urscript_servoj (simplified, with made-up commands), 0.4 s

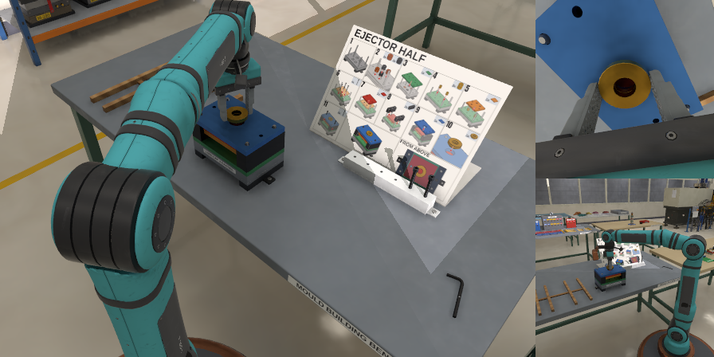R joints -48 -5 100 0 85 -37, 427 406 155, 0 0 -100, -100 8 0, 55. Base. Camera 25 -404 793, 38 62 -69, 86 -51 1
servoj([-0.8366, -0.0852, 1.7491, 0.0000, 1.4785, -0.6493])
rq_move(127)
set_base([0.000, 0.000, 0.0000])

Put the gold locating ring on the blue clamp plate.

servoj([-0.8415, -0.0841, 1.7696, -0.0067, 1.4570, -0.6436])
rq_move(150)
set_base([0.000, 0.000, -0.0002])
